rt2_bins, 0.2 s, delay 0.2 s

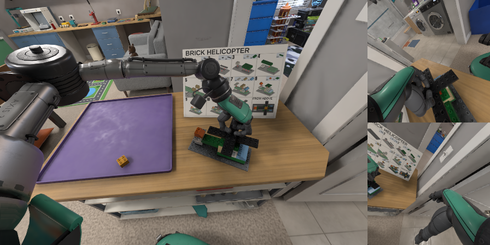R 390 -303 357, 0 0 -100, 100 -1 0, 96, tips 15 -12 123, 21 106 124, 4 106 125, -13 107 122, -28 104 102. L 488 10 107, 0 0 -100, 9 100 0, 0, tips 18 -35 105, 19 -57 107, 6 -43 72, -10 -40 64, -21 -39 58. Base. Camera 180 32 459, 63 30 -71, 36 -93 -8

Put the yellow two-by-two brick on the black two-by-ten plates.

0 128 128 128 128 128 128 0 128 128 128 128 128 128 128 128 128 128 128 128 128 128 128 128 128 140 128 128 128 243 128 128 128 128 128 128 128 128 128 128 128 128 128 128 128 128 128 128
